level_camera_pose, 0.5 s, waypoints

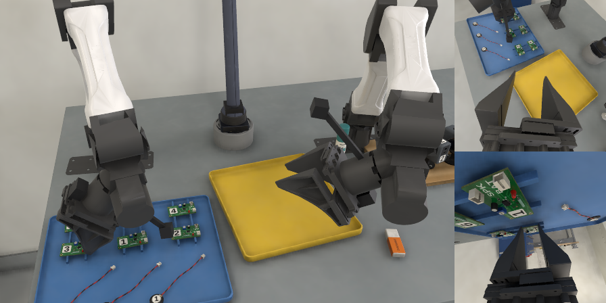R -251 598 544, -65 75 -9, 15 1 -99, 29. L 99 454 566, -75 60 26, 38 8 92, 54. Camera 619, 0 58 81, 100 0 0
R437650386435575491515501401029 L525613391425560526538508592054

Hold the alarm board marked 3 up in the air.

R442632385444578472546502411025
